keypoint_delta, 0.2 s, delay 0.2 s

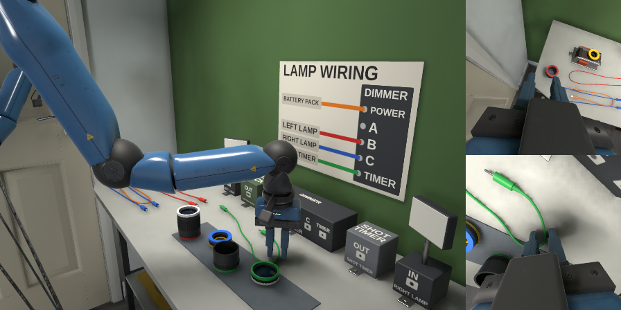R 93 426 652, 1 100 4, 98 0 -21, 20. L -566 172 1233, 53 70 48, 68 0 -74, 30. Base. Camera 448, -1 29 96, 100 2 0

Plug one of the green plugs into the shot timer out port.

R503474525492499505509499511 L500500500500500500500500500 B500500500
